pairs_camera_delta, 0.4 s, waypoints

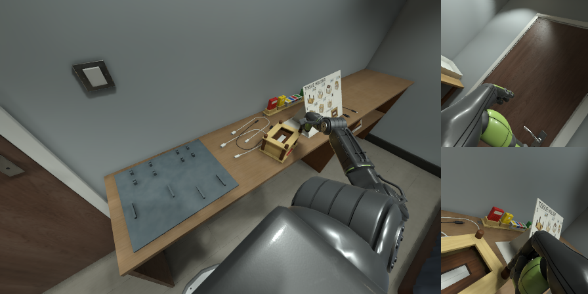R 422 -102 810, -3 38 92, 17 -91 38, 0, tips 21 44 81, 17 48 125, 6 43 74, -10 40 67, -22 38 60. L -486 300 49, -24 -69 68, 92 7 39, 96, tips 15 12 123, 21 -106 124, 4 -106 125, -13 -107 122, -28 -104 102. Base. Head -40 45. Camera 633, 0 -71 -71

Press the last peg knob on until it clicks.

R: position x=+1 y=+2 z=+6 rotation rx=-0.4 ry=-0.1 rz=+0.1 thumb thumb_x=+0 thumb_y=+0 thumb_z=+0 index index_x=+0 index_y=+1 index_z=+0 middle middle_x=+0 middle_y=+0 middle_z=+0 ring ring_x=+0 ring_y=-1 ring_z=+1 little little_x=+0 little_y=+0 little_z=+0 | L: position x=+2 y=-3 z=+0 rotation rx=-0.1 ry=+0.0 rz=+0.0 | base forward=+0 left=-1 turn_left=+0.0 | head pan=+0.1 tilt=+0.0
